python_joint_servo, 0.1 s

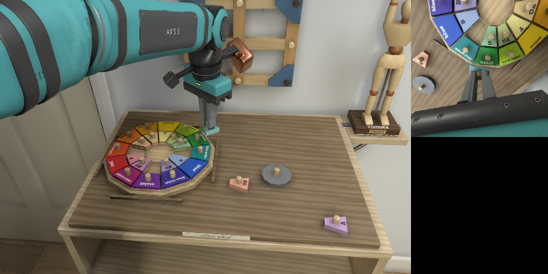R joints 12 9 98 0 73 24, 722 -136 99, 0 -1 -100, 59 81 -1, 10. Camera 81 -276 541, 78 18 -60, 20 -98 -4
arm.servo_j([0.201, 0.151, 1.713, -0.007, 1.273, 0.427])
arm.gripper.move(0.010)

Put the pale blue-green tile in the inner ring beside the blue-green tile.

arm.servo_j([0.175, 0.098, 1.779, -0.006, 1.259, 0.043])
arm.gripper.move(0.000)
